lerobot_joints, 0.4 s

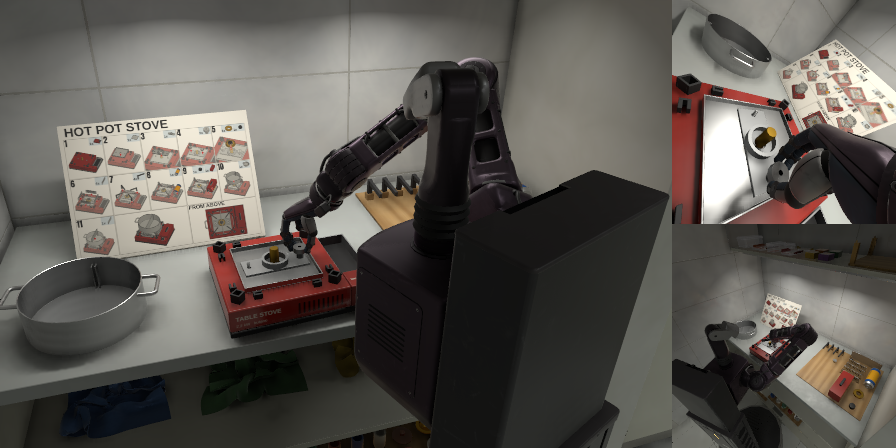R joints 134 35 -133 130 67 -43 80, 443 -58 92, 0 0 -100, 92 40 0, 20, tips 13 23 104, 20 55 105, 5 56 105, -8 36 47, -18 35 43. Torso joints 537. Base. Camera -339 466 643, 69 -55 -47, -62 -79 1
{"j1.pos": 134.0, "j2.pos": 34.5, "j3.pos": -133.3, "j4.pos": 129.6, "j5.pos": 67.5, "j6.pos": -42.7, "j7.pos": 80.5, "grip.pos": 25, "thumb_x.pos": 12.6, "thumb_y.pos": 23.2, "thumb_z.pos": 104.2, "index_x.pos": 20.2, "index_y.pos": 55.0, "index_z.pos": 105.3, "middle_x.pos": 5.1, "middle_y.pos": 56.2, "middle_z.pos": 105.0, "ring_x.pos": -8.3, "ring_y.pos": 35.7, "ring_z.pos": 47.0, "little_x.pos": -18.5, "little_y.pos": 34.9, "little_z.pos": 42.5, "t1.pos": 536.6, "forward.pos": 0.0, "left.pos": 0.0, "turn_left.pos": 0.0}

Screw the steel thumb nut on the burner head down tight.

{"j1.pos": 132.3, "j2.pos": 18.5, "j3.pos": -127.5, "j4.pos": 125.6, "j5.pos": 80.3, "j6.pos": -72.1, "j7.pos": 127.6, "grip.pos": 5, "thumb_x.pos": 14.2, "thumb_y.pos": 34.0, "thumb_z.pos": 101.3, "index_x.pos": 19.1, "index_y.pos": 48.9, "index_z.pos": 104.1, "middle_x.pos": 5.2, "middle_y.pos": 50.3, "middle_z.pos": 102.9, "ring_x.pos": -8.4, "ring_y.pos": 35.5, "ring_z.pos": 46.7, "little_x.pos": -18.2, "little_y.pos": 34.9, "little_z.pos": 42.4, "t1.pos": 536.7, "forward.pos": 0.0, "left.pos": -0.2, "turn_left.pos": 0.0}
